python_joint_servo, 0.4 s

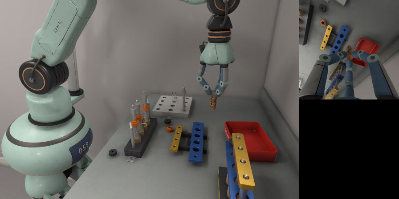R joints -5 26 78 -1 68 7, 544 51 173, -1 0 -100, 100 -2 -1, 13, tips 0 -14 146, 14 8 146, -11 7 146. Torso joints 255. Base. Camera 511 -525 406, -27 87 -41, 96 26 -7
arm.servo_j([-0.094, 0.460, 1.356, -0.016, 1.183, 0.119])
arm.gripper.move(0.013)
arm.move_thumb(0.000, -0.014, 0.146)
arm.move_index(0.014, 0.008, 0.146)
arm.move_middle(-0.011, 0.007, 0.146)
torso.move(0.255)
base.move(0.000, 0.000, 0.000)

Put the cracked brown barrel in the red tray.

arm.servo_j([-0.094, 0.734, 0.983, -0.010, 1.270, 0.116])
arm.gripper.move(0.000)
arm.move_thumb(0.000, -0.007, 0.142)
arm.move_index(0.004, 0.003, 0.141)
arm.move_middle(-0.002, 0.001, 0.141)
